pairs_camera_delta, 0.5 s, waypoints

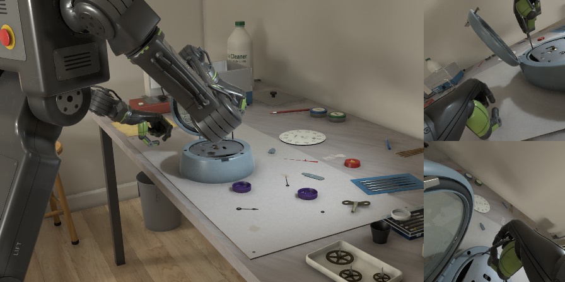R 59 -54 1472, 12 93 35, 94 -22 24, 0, tips 18 36 106, 19 54 108, 7 45 62, -10 43 56, -22 42 50. L -150 9 1600, 41 87 29, -78 50 -39, 3, tips 17 -34 107, 18 -60 107, 6 -43 74, -10 -40 66, -21 -39 59. Base. Camera 554, -4 -94 -33

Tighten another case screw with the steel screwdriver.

R: position x=+1 y=-4 z=-1 rotation rx=-1.0 ry=-6.9 rz=-2.3 thumb thumb_x=+2 thumb_y=+10 thumb_z=-5 index index_x=+2 index_y=-11 index_z=-7 middle middle_x=+0 middle_y=+0 middle_z=+1 ring ring_x=+0 ring_y=-1 ring_z=+1 little little_x=+0 little_y=+0 little_z=+0 | L: position x=+0 y=+0 z=+0 rotation rx=-0.2 ry=-0.2 rz=+0.3 grip=+1 thumb thumb_x=+0 thumb_y=+0 thumb_z=+0 index index_x=+0 index_y=+0 index_z=+0 middle middle_x=+0 middle_y=+0 middle_z=+0 ring ring_x=+0 ring_y=+0 ring_z=-1 little little_x=+0 little_y=+0 little_z=+0 | base forward=+0 left=+0 turn_left=+0.0
